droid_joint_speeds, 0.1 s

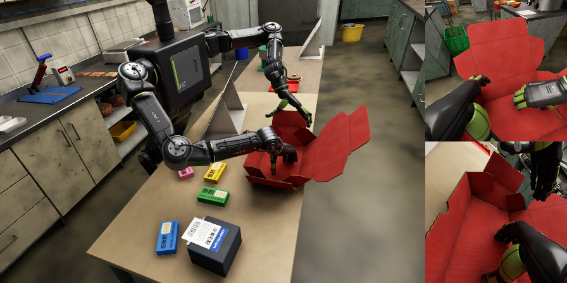R joints 54 20 -73 77 78 -53 -37, 480 23 797, 1 1 -100, 13 99 1, 75, tips 14 -1 124, 20 86 125, 4 90 125, -13 92 122, -28 93 108. L joints 87 58 -108 122 46 -47 109, 453 143 916, -3 -52 -85, -96 -23 18, 96, tips 15 36 106, 21 -130 107, 4 -130 108, -12 -131 104, -30 -123 86. Torso joints 438. Base. Camera 782 -686 1455, -55 62 -56, 80 59 -14

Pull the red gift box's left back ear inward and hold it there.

[0.00, 0.00, 0.00, 0.00, 0.00, 0.00, 0.00, 0.26, 0.000, 0.000, 0.000, 0.000, 0.000, 0.000, 0.000, 0.000, 0.000, 0.000, 0.000, 0.000, 0.000, 0.000, 0.000, 0.01, -0.01, 0.00, -0.01, 0.01, -0.01, -0.02, 0.00, 0.000, 0.000, 0.000, 0.000, 0.000, 0.000, 0.000, 0.000, 0.000, 0.000, 0.000, 0.000, 0.000, 0.000, 0.000, 0.000, 0.000, 0.000, 0.00]
